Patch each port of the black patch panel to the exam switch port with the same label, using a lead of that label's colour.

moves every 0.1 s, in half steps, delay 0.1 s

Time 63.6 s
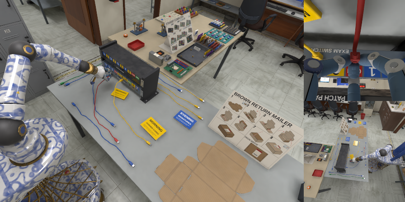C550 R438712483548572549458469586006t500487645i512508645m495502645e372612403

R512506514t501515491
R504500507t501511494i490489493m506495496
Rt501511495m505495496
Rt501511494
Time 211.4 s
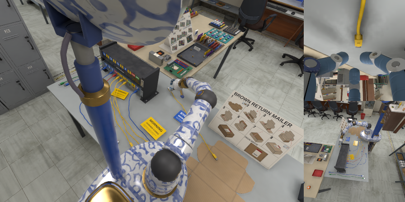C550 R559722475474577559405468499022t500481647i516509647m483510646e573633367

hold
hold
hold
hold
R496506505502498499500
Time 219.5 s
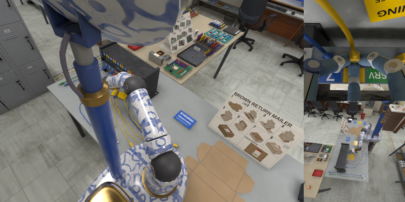C550 R481714456550569553459465584005t500486645i512507646m496501645e493624372

R508502507t501516491i484485488m509494494
Rt501518490i482484486m511493492
Rt501517490
Rt501516491m510494493
Rt501512493i486488490m507495495
R503500501t500504498i495495497m503498498
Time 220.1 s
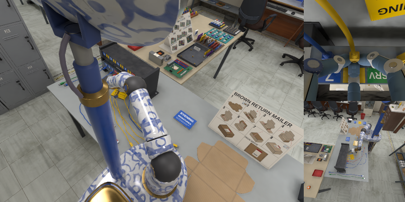C550 R482714457550569553459465584005t500486645i512507645m497501645e494624372

R502500499t500499500i501500500m499500500
R499502498t500499500i501501500m499501500
R497502495t500499500i501501500m498501500
R490500489t500498500i502501500m497501500
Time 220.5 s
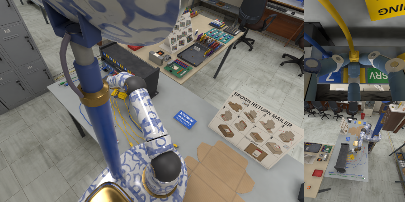C550 R482714457550569553459465584008t500484645i514508646m496502645e494624372

R486500485m497501500
R485502483t500498500
R486504487i500499500m499501500
R492502493m497502500
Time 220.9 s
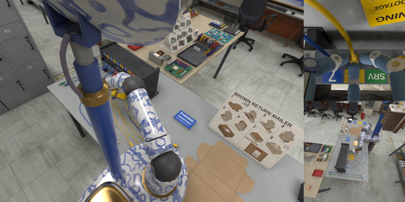C550 R479715454550568553459465584013t500482645i516509646m493503645e492623372

Rt500500501i499500500m493505500
Rt500501501m492505501
Ri500501500
Ri499500500m501500501
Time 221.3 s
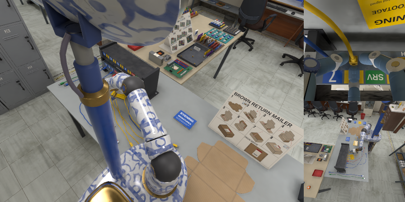C550 R478715453550569553459465584017t500482646i515508646m487507646e491624371

Rt500505500i497498501
hold
Rt500505500i497498500m504498500
Rt500499500i495497500m504498500
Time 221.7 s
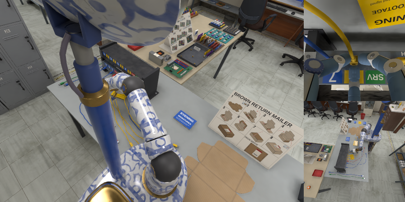C550 R478715453550569553459465584012t500486647i513507647m488507646e491624371

Rt500499500i495497500m504498500
Rm504498500
Ri500500499m504498500
Rm504498500
Rt500507497i491495495m507496496
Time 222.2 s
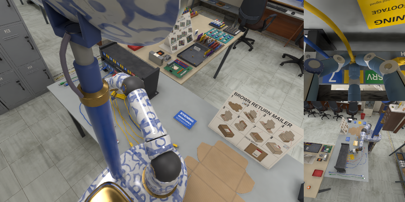C550 R478715453550569553459465584007t500485647i510505647m492504647e491624371

hold
R504500503
R508500507
R511502512
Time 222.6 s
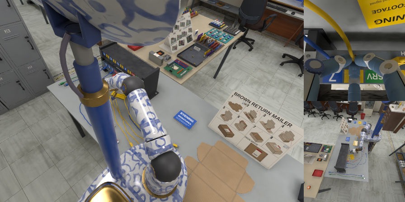C550 R478714453550568553459465584003t500487646i509504646m495503646e491623371

R514502515i491497496
R516502519
R519504520
R518504518
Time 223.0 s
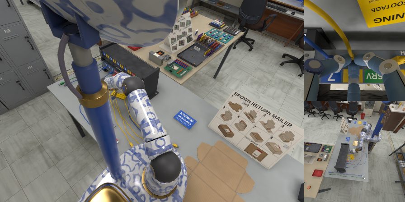C550 R478714454549569553459465584003t500486646i509503646m495501645e492624372

hold
hold
hold
R518504518
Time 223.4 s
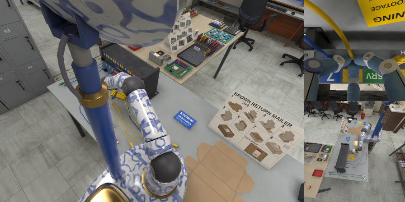C550 R478714454549569553459465584003t500486646i509502646m495501645e492624372

R519506520
hold
hold
R517506516
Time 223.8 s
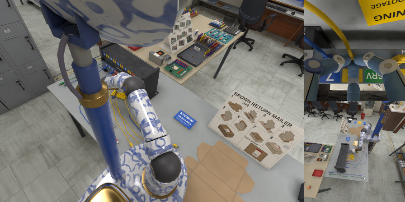C550 R479714455549569553459465584003t500486646i509502646m495501645e493624372

hold
hold
R513506512t500505498i493499497m503500498
R508504507t500501499i498502499m497503500
